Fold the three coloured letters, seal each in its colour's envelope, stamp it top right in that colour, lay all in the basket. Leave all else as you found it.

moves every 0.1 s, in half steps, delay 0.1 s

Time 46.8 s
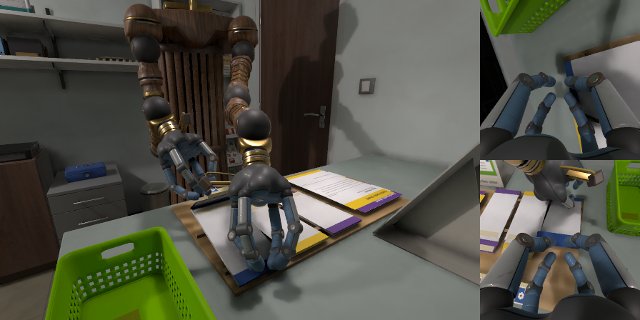C515 R474561386553567448418556488032t500474679i526500679m500526679r474500679e407558510 L511575335505578437416537540033t500526679i526500679m500474679r474500679e497506483

R495540483482492479500
R500532467484488479500
R501520461486486478500
R505512462486488480500
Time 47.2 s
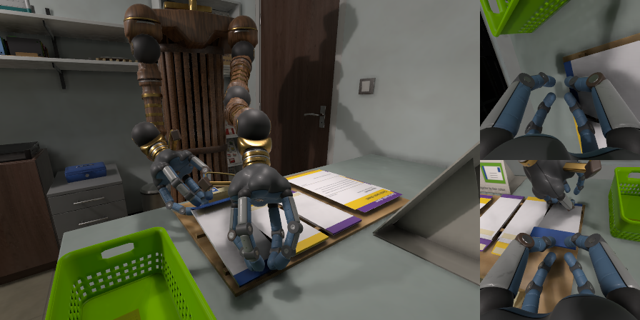C515 R473568381566551445429565475032t500475679i526500679m500526679r474500679e401559517 L511575335505578437416538540033t500526679i526500679m500474679r474500679e497506483

R508508468489492484500
R507504484494496491500 Lr496502502
R504500497497500496500
hold
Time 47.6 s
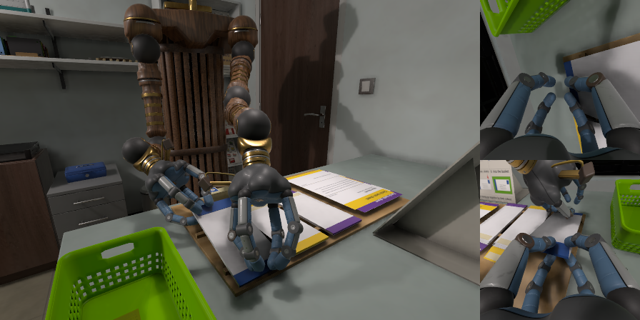C515 R475570375573541446437570467032t500475679i526500679m500526679r474500679e402559514 L511575335505578437416537540033t500526679i526500679m500474679r474500679e497506483

hold
Rt500504500i497500500m500497500r503500500
Rt500506500i495500500m500495500r506500500
Rt500506500i494500500m500494500
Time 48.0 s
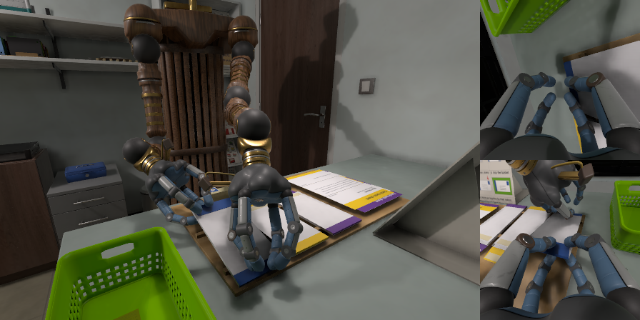C515 R475570375573541446437570467029t500477679i524500679m500525679r476500679e401559514 L511575335505578437416537540033t500526679i526500679m500474679r474500679e497506483

Rt500506500i494500500m500494500r506500500
R500498502t500506500i494500500m500494500r506500500
Rt500506499i494500499m500494499r506500499
Rt500501499i494500499m500494499r502500499
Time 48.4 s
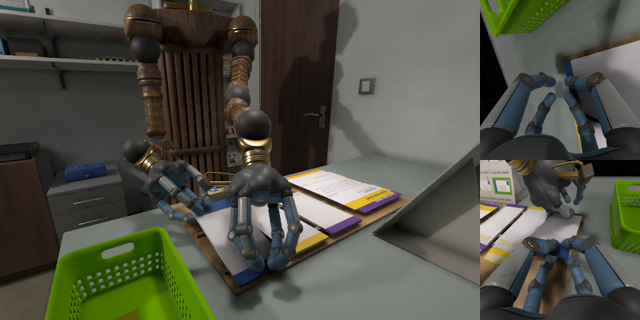C515 R475570375573541446437570467015t500484680i518500680m500518680r482500680e401559514 L511575335505578437416537540033t500526679i526500679m500474679r474500679e497506483

Rt500507496i491500495m500491495r510500495
Rt500519489i475500484m500475484r527500483 Lt500501500
Rt500529480i462501470m501462470r540499469
Rt500531478i461503468m503459466r542497465
Ri463504469
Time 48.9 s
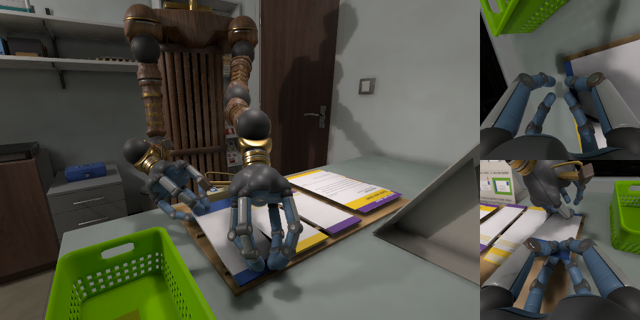C515 R475569375573541445437570467006t500488678i511498676m497514677r487503678e401559514 L511575335505578437416537540033t500526679i526500679m500474679r474500679e497506483

Rt500529479m504460467r541495466 L501498506
L504478509
Ri464505470r541494466 L507454517
L515432528r500500499
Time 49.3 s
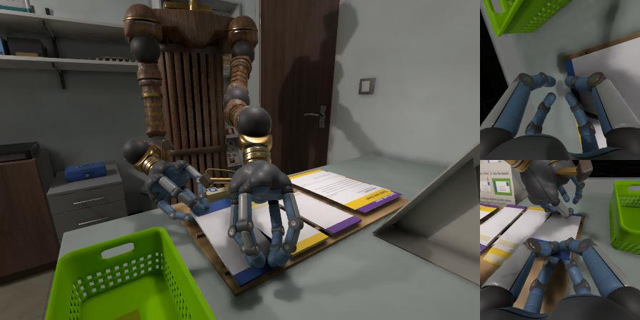C515 R475570375573540445437570467006t500488677i511498676m497513677r487503678e401559515 L511572336505578437416537540034t500527679i526500679m500474679r471502680e496507484

L523420534r503498498e481522518
Rt499528479i464506470m505460467r540493466 L526420540t500499500
L526424542
L523434536
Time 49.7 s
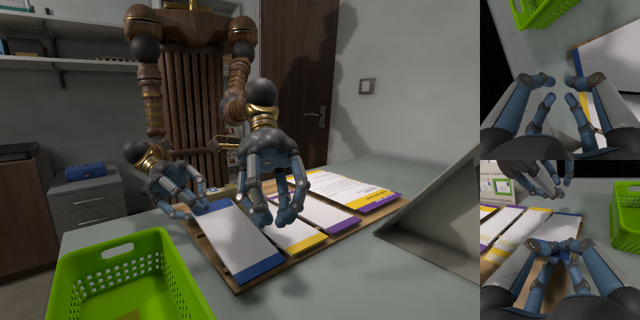C515 R475569375573540445437571467006t500488677i511498676m497513677r487503678e401559515 L516556344504577437416537540033t500526679i526500679m500474679r473500679e491515490

Rt499528479i464507470m506460466r541492466 L519448527
L511472516
Rt499528479i464508470r541491466 L505490505
L502496502
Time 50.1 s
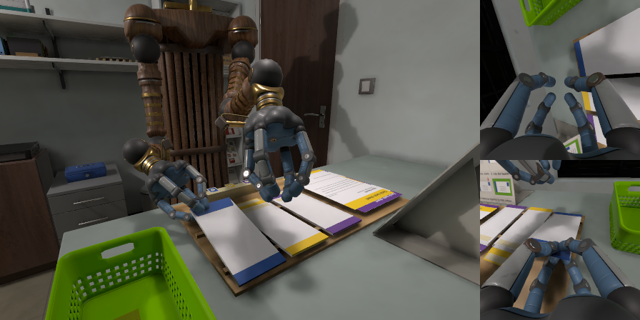C515 R475569375573540445437570467006t500488677i511498676m497513677r487503678e401559515 L519547349504577437416537540033t500526679i526500679m500474679r473500679e490517492

hold
Rt499528479i464509470m507460466r541490465
hold
Rt499528479r541489465
Rt499528479i464510470 L503496504
Rt499528479r541488465
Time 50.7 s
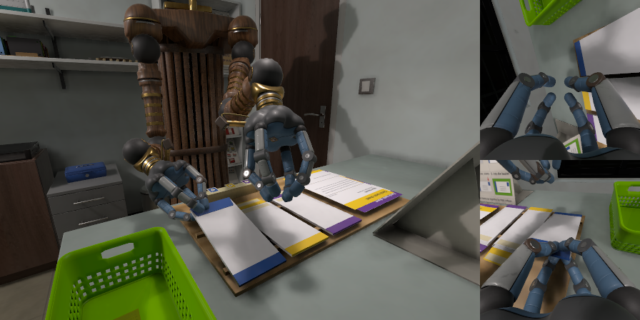C515 R475569375573540445437570467006t500488677i511498676m498513677r487503678e401559515 L519547348505578437416537540033t500526679i526500679m500474679r473500679e490517491

Rt498528479i464511470m508460466
Rt498528479
Rt498528479r541487465
Rt498528479i464512470 Lt500505502i506500503m500496502r494500503
Rt498528479 Lt500525507i533500508m500476507r475500507
Rt498528479r541486465 Lt500553507i578500502m500446507r429500504
Rt498528479m509460466 Lt500561502i598500485m500429500r396500482
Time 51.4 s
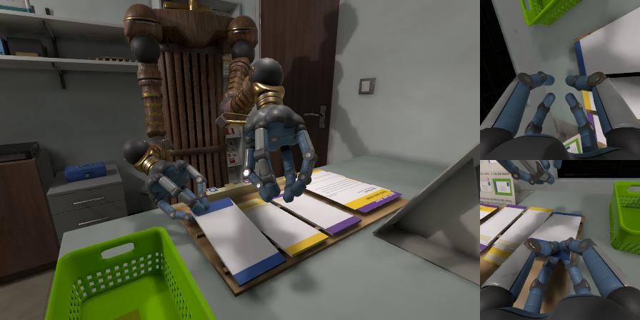C515 R475569375573540445437570467006t500488677i511498676m498513677r487503678e401559515 L519546348505578437416537540047t500534682i535500682m500467681r465500682e490517491

Rt498528479i465513471 Lt500556493i586500471m500440493
Rt498528479r541485465 Lt500534492r454500478
Rt498528479 Lt500518495r484500488
Ri465515470m510460465r540484464 Lt500506498i507500494r490500491
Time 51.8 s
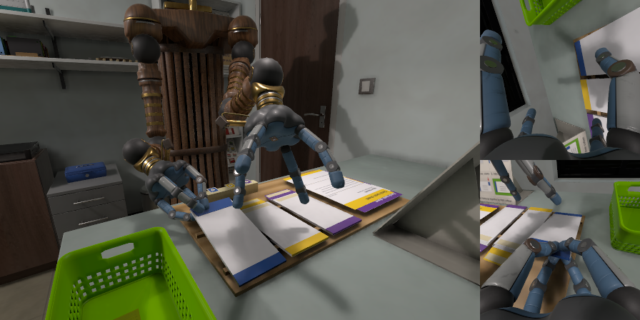C515 R475569375573540445437570467006t500488677i511498676m498513677r487502678e401559515 L519546349505577437416537540189t500604681i639500664m500395681r365500667e490517491

Lr491500493
Lt500499500
R495486505500500500500i465516470r541483464 L504496511500498500500t500491500m500505500
R488464510496498499500t498528478 L507494527500494502500t500487500m500511500
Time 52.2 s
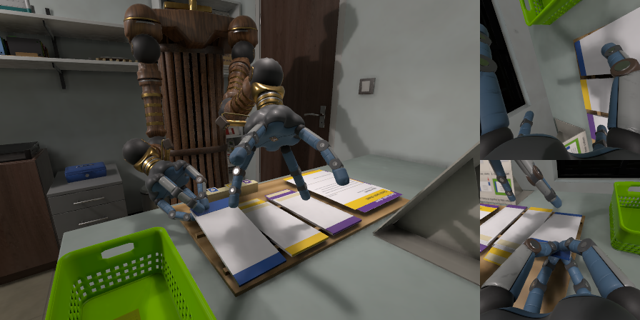C515 R475569375574540445437570467006t500488677i511498676m498513677r487502677e401559515 L519547349505578437416537540195t500610679i646500658m500391679r354500657e490517491

R476438515487498498500t497529479 L508490543503492504500t500489500m500512500
R469418518481496497500t497529479i465516471 L511488557503492504500t500492500m500511500
R465412517470494502500t497529479m510461467r540483465 L514486563502492502500t500495500m500511500
R460422514455494509500t497529478 L516488564t500495500m500511500
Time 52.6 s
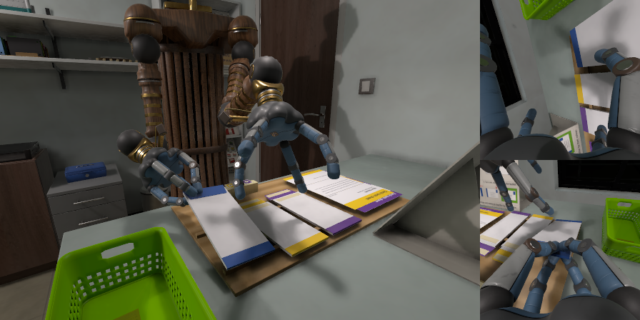C515 R470557378575533443439568460005t500488678i511498676m498513677r487502677e399560518 L521545357506578438414535536172t500596679i646500658m500404679r354500658e489522496

R459436508445494512500t497529478r540482465 L514490564t500495500m500511500
R460446503442492515500t497529478 L514490564502502500500t500493500m500511500
R462454501442492517500t497529478i465517471 L512490565502506498500t500492500m500511500
R464456501443494519500t497529478r540481465 L506492564502506498500t500492500m500511500
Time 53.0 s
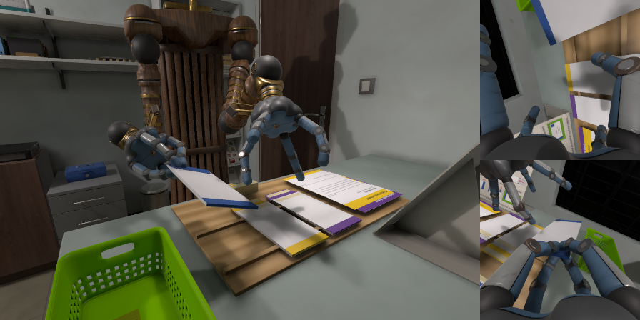C515 R461542379576518437436541435005t500488678i511498676m498513677r487502677e395560523 L524542371507579439413535535152t500589679i646500658m500418679r354500658e488530504

R466462502443494521500t497529478m511461467 L500496563502506498500t500492500m500512500
R470468502443496523500t497529478 L493498560502506498500t500492500m500512500
R474474501444498525500t497529478i465518471 L488500553502506498500t500492500m500512500
R480478502446500526500t497529478r540480465 L483502548502506498500t500492500m500512500
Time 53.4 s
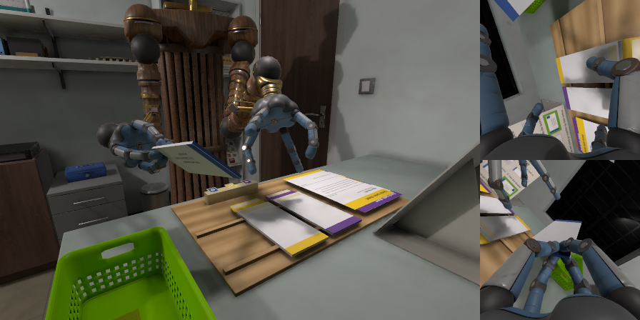C515 R453533379577503436436499423005t500488678i511498676m498513677r487502677e393561524 L524541385506579439416537539127t500578679i646500658m500432679r354500658e489538513

R484484501447500530500t497529477i465518470 L478506545t500492500m500512500
R486488503447502532500t497529477 L473508540504500499500t500489500m500512500e486514525
R488490502449504532500t497530477i465519470r540479464 L468510535504496501500t500488500m500513499
R490492502449506532500t497530478 L466510533505494503500t500488500m500513494
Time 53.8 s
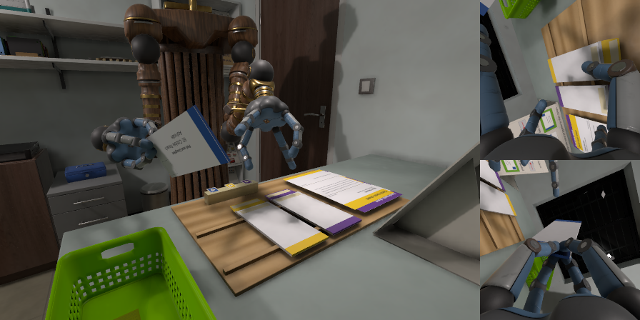C515 R449530379577495436441454433005t500488677i511498676m498513677r487502677e393561525 L520542394506579439417538541102t500567679i646500658m500446679r354500658e488543520

R492494501449506532500t497530477m512461467 L465510531507490505500t500487500m500512490
R492494501451506534500t497530477 L465510531507484507500t500487500m500511487
R492496501451506534500t497530477i465520470 L465510529508478509500t500487495m500511489
R494496503449506534500t496530477 L465510529510474510500t500487489m500504493
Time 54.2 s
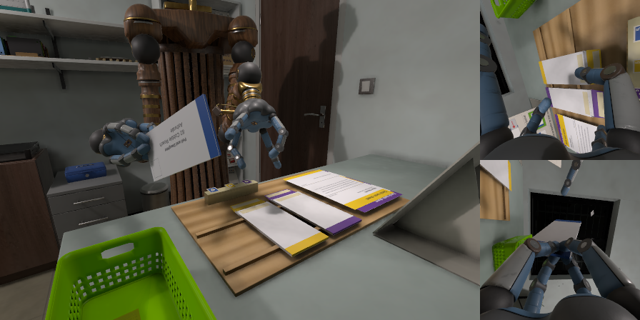C515 R446528379576490436456420460005t500488677i511498676m498513677r487502677e392561525 L512545401508582443413533535069t500551679i646500658m500462669r354500658e485545525

R494496503450506536500t496530477 L462510527510472512500t500489487m500504497
R496496503452506536500t496530477 L462510527511468514500t500489489
R498496502452506536500t496530477 L462510527511462516500t500491498i498500502m500509496r501500501
R498496502452508536500t496530477i465521470 L462514525511460516500t500503503i501500500m500501500r500500499
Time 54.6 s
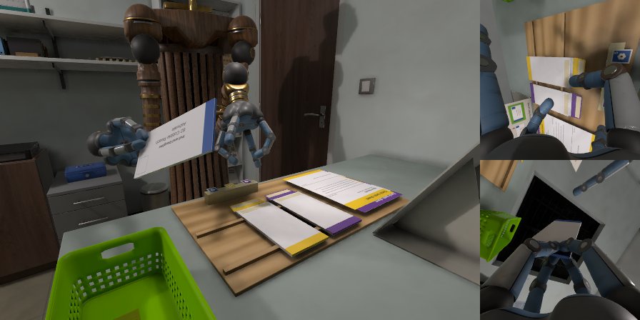C515 R445528379576487437480402496005t500488677i511498676m498513677r487502677e392561525 L504548407512587451404522517047t500535666i646500658m500468662r354500658e480545527

R498498502454508537500t496530477m513461467 L464518523511460514500t500502499m500499501
R501498504454508537500t496530477 L467518520511462514500t500500496
R503496504452508538500t496530477 L470516516509462515500t500496496m500499501
R502498502452510538500t496530477 L474518513508464513500t500493496i498500502m500511494r498500498
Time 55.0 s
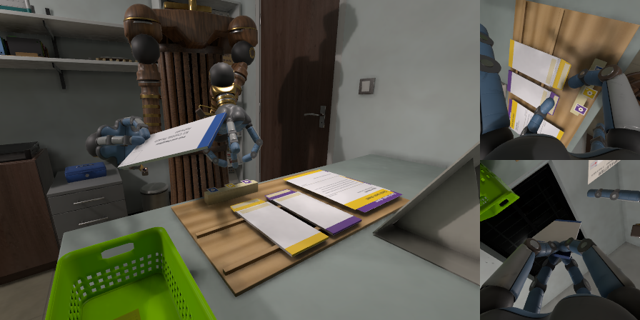C515 R444528379577486437509406532005t500488677i511498676m498513677r488502677e392561525 L496552412515592463401510487044t500534665i646500658m500470662r359500662e474543526

R500498502458508534500t496530477 L478518510508468511500t500500499i500500499m500499500r495500495
R501498504466506527500t496530477 L481516508506472509500t500497498i499500500m500504498r495500496
R501498504477504519500t496530477r540479465 L483514505503476507500t500502501i503500498m500494503
Rt496530477 L487514507503480506500i503500497
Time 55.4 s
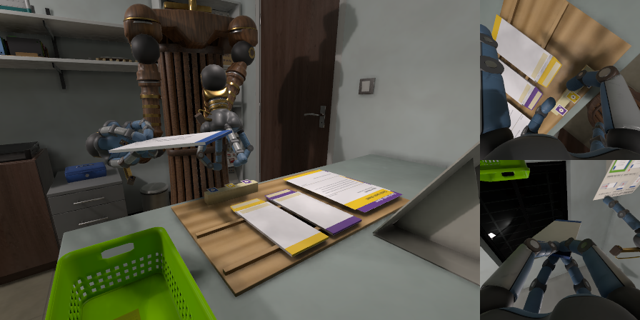C515 R444528379576486437534426558005t500488677i511498676m498513677r488502677e392561525 L490556414515595472407503463037t500530662i642500661m500473661r360500663e469540525

Rt496530477 L489510506503484506500i505500496r496500496
Rt496530477m514461467 L487510505503490504500
Rt496530477 L487512505500494502500
Rt496530477 L489512506r496500496
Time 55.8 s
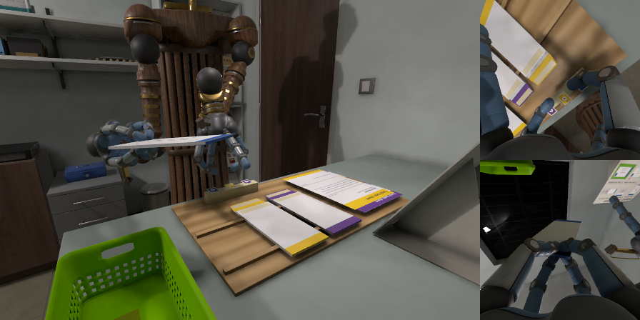C515 R444528379577486437537430561005t500488677i511498676m499513677r488502677e392561525 L487560415515596476413501451042t500531662i646500658m500470662r357500660e467539525

R500496502498500500500t496530477 L489512506500498502500r497500497
Rt496530477 L489512504
Rt496530477 L489512504500498502500
Rt496530477 L489512504r497500497
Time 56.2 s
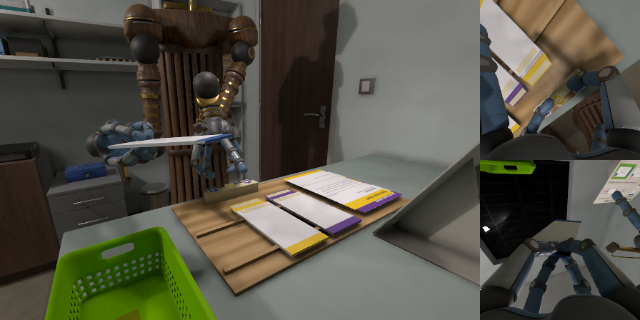C515 R444528379577486437537430561005t500488677i511498676m499513677r488502677e392561525 L484563416514596476414500449042t500531663i646500657m500470662r358500661e466540526

Rt496530477 L489512504500498500500
Rt496530477 L489512506500498500500r497500497
Rt495530477m515461467 L487512507500498502500r497500497
Rt495530477 L489512504500498502500r497500497e490496502
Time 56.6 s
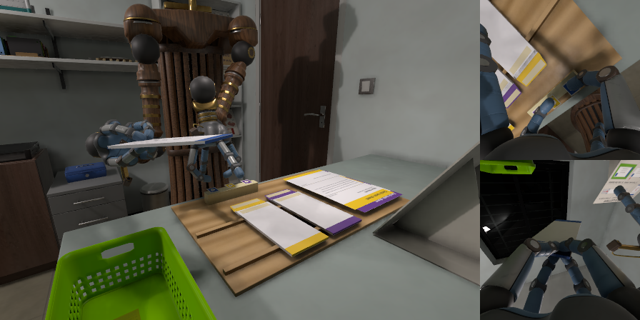C515 R444528379577486437537430561005t500488677i511498676m499513677r488502677e392561525 L481566416514596477415500448042t500531663i646500657m500470662r360500662e466541528

Rt495530477 L491512504r494500495
Rt495530477 L491508506500498500500
Rt495530477 L495506505r493500493
Rt495530477 Lr497500497
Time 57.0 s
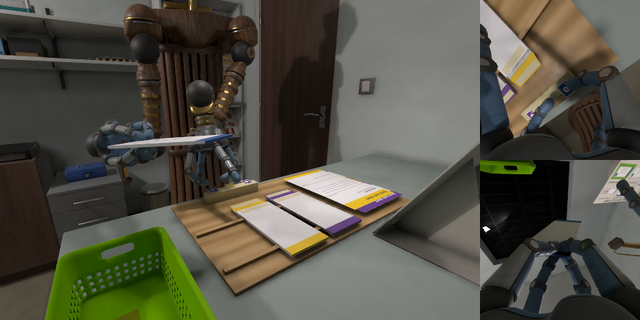C515 R444528379577486437537430561005t500488677i511498677m499513677r488502677e392560525 L479569417514596478416500446042t500531663i646500657m500470662r357500660e465541529

Rt495530477 Lr498500498
Rt495530476
Rt495530476 Lr495500496
Rt495530476 L500504502
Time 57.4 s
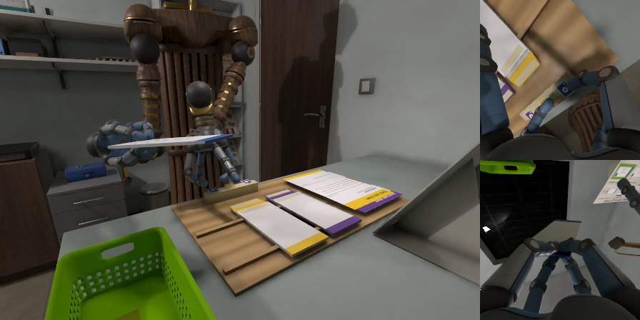C515 R444528379577486437537430561005t500488677i511498676m499513677r488502677e392560525 L479569417514596478416500446042t500531663i646500657m500470662r357500660e465541529

Rt495530477 L499518504500498502500r498500498
Rt495530477m516461467 L499524506
Rt495530476 L499520504
Rt495530476 L500514502
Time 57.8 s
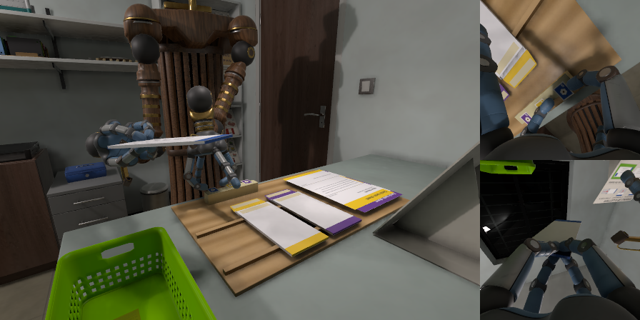C515 R444528379577486437537430561005t500488677i511498677m499513677r488502677e392560525 L478573418514597478416500445042t500531663i646500657m500470662r354500657e465541530

Rt495531476r539479465 L500512502
Rt495531476 L500508502
Rt495531476
Rt495531476 Lt500500501
Rt495531476 Lm499499502
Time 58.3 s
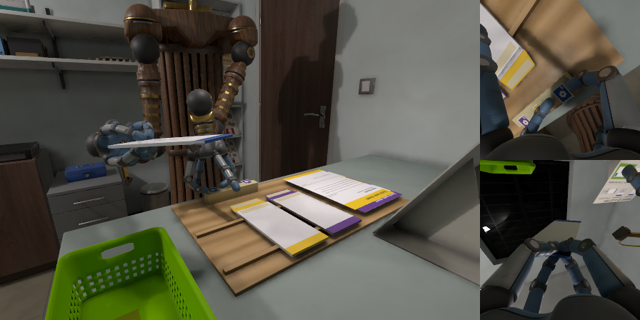C515 R444528379577486437537430561005t500488677i511498677m499513677r488502677e392560525 L478575417514597478416499445041t500530662i646500657m500470662r354500657e466542531

Rt495531476 L501504504
Rt495531476 Lt500496501m499503501
Rt495531476 Lm499504501
Rt495531476 Lt500496501
Rt495531476m517462467 Lt500496501m499504501
Rt495531476 Lm500504501
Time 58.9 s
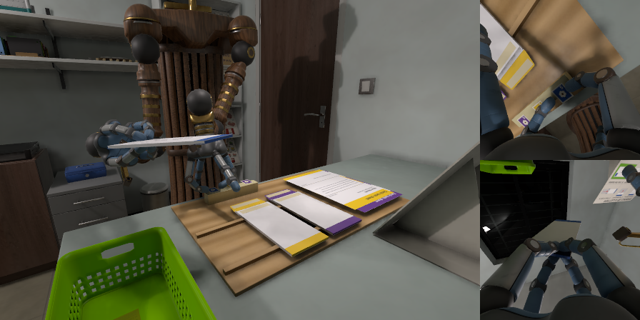C515 R444528379577486437537430561005t500488677i511498677m499513677r488502677e392560525 L478575417514597478416499445033t500526662i646500657m500474662r354500657e466542531

Rt495531476 Lt500497501
Rt495531476 Lt500496501m500504501
Rt494531476 Lt500501501m499504501
Rt494531476 Lm499504501
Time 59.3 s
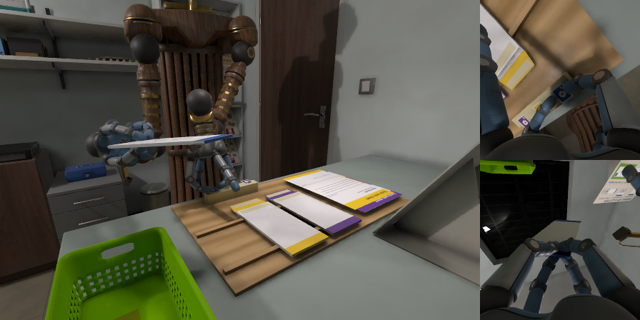C515 R444528379577486437537430561005t500488677i511498677m499513677r488502677e392560525 L478575417513597478416499445024t500522662i646500657m501478662r354500657e466542531

Rt494531476 Lt500499499i499500501m499502499r502500501
Rt494531476 Lt500496498i494500505m499503497r506500505
Rt494531476 Li493500506r508500506
Rt494531476 Li492500506m499504497r508500506
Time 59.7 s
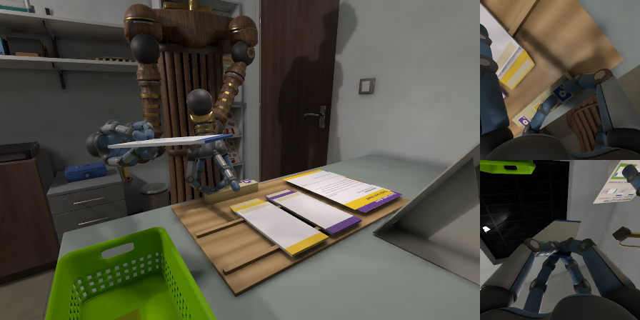C515 R444528379577486437537430561005t500488677i511498677m499513677r488502677e392560525 L478575417513597478416499445024t500523662i645500659m501479662r356500659e466542531

Rt494531476 Li492500506r508500506
R503498504t494531476 Li492500506r508500506
Rt494531475m518462467 Li492500505r508500505
Rt494531475 Li492500505r508500505
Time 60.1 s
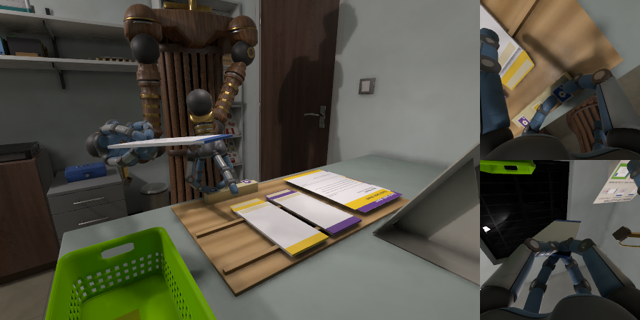C515 R444528379577486437537430561005t500488677i511498677m499513677r488502677e392560525 L478575417513597478416499445024t500522662i635500666m501479662r366500666e466542531

Rt494531475 Li492500505r508500505
Rt494531475 Li492500505r508500505
Rt494531475 Li491500505r508500504
Rt494531475i465521469 Lr509500504
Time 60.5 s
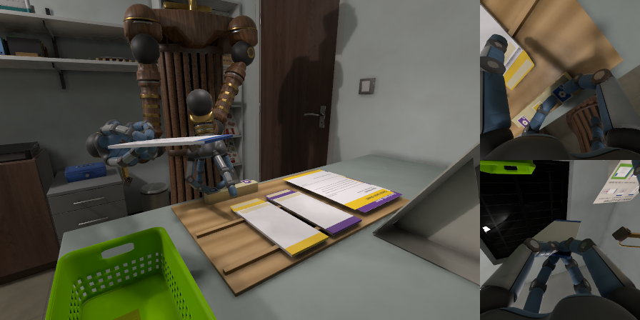C515 R444528379577486437537430561005t500488677i511498677m499513677r488502677e392560525 L478575417513597478416499445024t500522662i625500673m501479662r376500673e466542531

Rt494531475
Rt494531475 Li496500502r504500502
Rt494531475 L503500504
Rt494531475 L503492504
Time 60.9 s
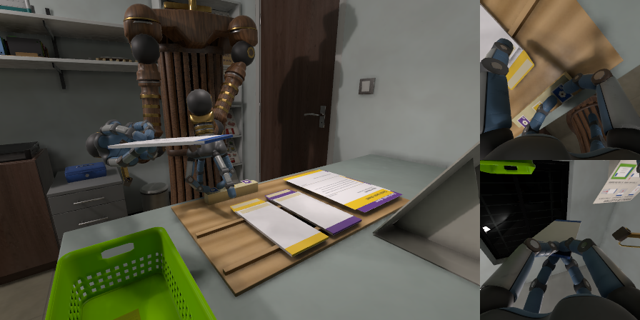C515 R444528379577486437537430561005t500488677i511498676m499513677r488502677e392560525 L478575417513597478416499445024t500522662i619500676m501479662r384500676e466542531

Rt494531475 L503482504
Rt494531475 L500472502t500498499i501500499m500503499r498500499
Rt494531475 L506452499497502496500i506500496m501502499r493500497
Rt494531475 L517426493493502493500i510500495r489500495
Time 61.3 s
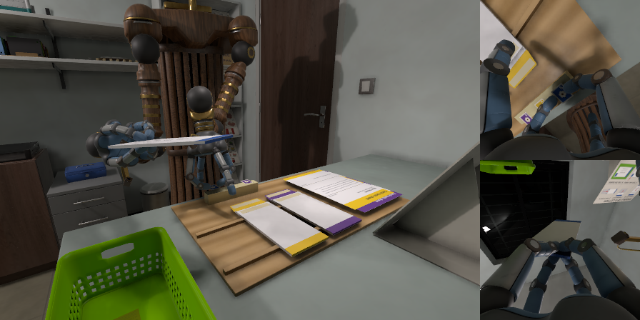C515 R445528379577486437537430561005t500488677i511498676m499513677r488502677e392560525 L478572417513597478416499446024t500522662i616500677m500479662r384500677e465541530

R507500503t494531475 L524414485489504494500i511500494r489500495
R519506505t494531475m519462467 L525410481489506494500i508500496m500502499r492500496
R533514504502498502500t494531475 L523414471493510493500i504500498m500503498r497500498
R542518504505496503500t494531475 L524422457495516495500i499500500
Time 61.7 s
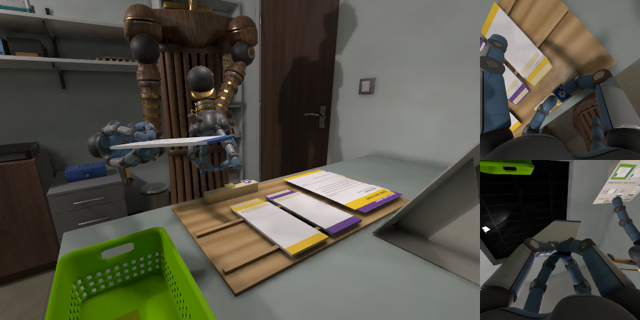C515 R446529379577486437537430561005t500488677i511498677m499513677r488502677e392560525 L482554414517594471414499449024t500522662i627500671m501478662r372500671e464538526

R547518503503496504500t494531475r539479466 L521430441500524498500t500497498i496500502m500504497r502500501
R548520505503496504500t494531475 L517442430504530499500i494500503m500505497r505500503
R548520505505496503500t494531475 L516450424506534501500i493500504r507500504
R548520505505496503500t494531475 L516454422507534503500i493500504r507500504
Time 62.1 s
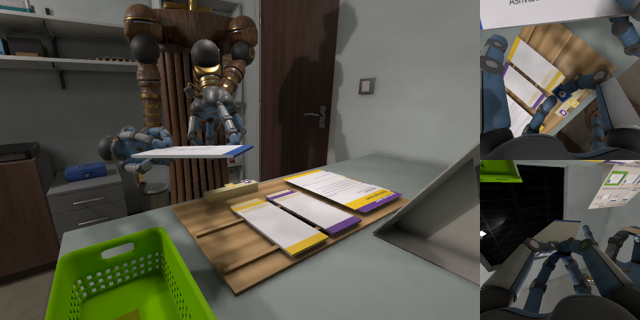C515 R456533379579489439537429560005t500488677i511498677m499513677r488502677e394560524 L487539401513594468407501464023t500522662i625500672m501479662r373500672e464528511

R548520505503496504500t494531475 L513456420507534503500i494500503r505500503
R546520506503496504500t494531475 L510460421505536503500i495500502r504500502
R548520505503496504500t494531475 L500474427505536503500
R548518505503496504500t494531475 L486494436502532502500
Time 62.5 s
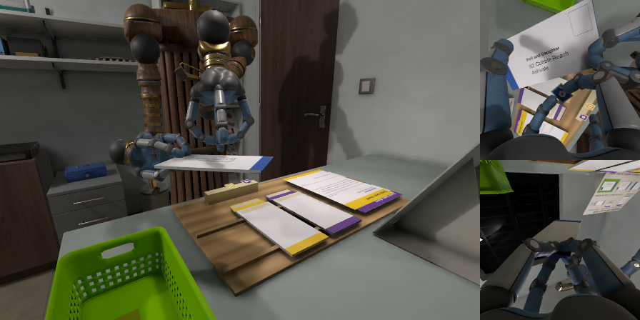C515 R466539380581493442537428559005t500488677i511498677m499513677r488502677e395560523 L489530382504596472400502491023t500522662i618500676m501479662r380500676e469511493

R544516506503496504500t493531475 L474510446500528502500r502500500
R536514505t493531475 L468524459498524502500
R523508504502498502500t493531475 L466530470496520501500r502500501
R509502504t493531475 L465534476496518501500
